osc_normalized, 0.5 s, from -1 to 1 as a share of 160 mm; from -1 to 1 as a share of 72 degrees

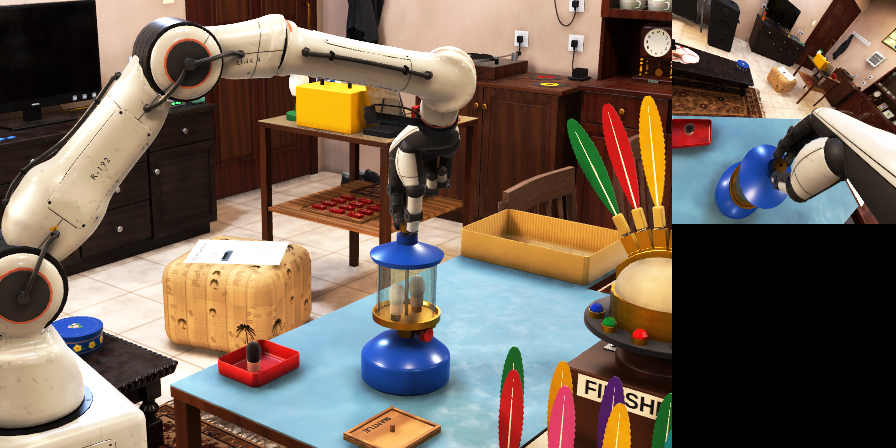R 727 4 1069, -1 0 -100, 46 89 -1, 18, tips 21 45 176, 34 84 178, 9 84 178, -14 57 91, -30 56 82. Camera -313 -1223 1549, 56 77 -29, 81 -59 0

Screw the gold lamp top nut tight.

[-0.002, -0.008, 0.004, 0.000, -0.004, -0.509, 0.95, 0.004, 0.009, -0.003, -0.002, -0.009, -0.004, -0.004, -0.007, -0.001, 0.001, 0.005, -0.042, -0.004, 0.013, -0.033]
